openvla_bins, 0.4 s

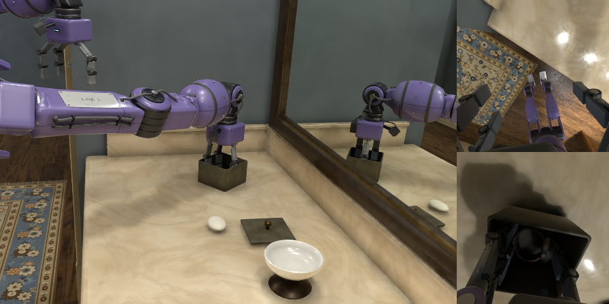R -17 65 1426, -7 94 34, 79 26 -56, 62. L -421 -191 1247, -6 94 34, 87 22 -45, 128. Camera 584, 6 -94 -34

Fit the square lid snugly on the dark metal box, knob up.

129 115 123 128 128 128 124 128 128 128 128 128 128 255
